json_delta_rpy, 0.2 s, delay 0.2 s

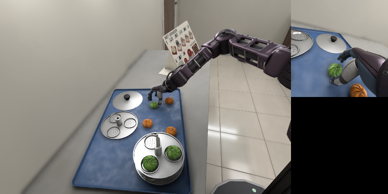R 523 -369 34, 27 18 -95, 64 -77 4, 56, tips 12 5 104, 20 73 106, 5 73 105, -8 34 55, -18 33 50. Base. Camera 486 258 555, 10 -79 -61, -99 -6 -9

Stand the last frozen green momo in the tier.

{"arm": {"position": {"x": -0.5, "y": -0.4, "z": 0.1}, "grip": 0.31, "thumb": {"thumb_x": 0.0, "thumb_y": 3.6, "thumb_z": 0.1}, "index": {"index_x": 0.0, "index_y": -5.5, "index_z": 0.1}, "middle": {"middle_x": 0.0, "middle_y": -5.0, "middle_z": 0.1}}}
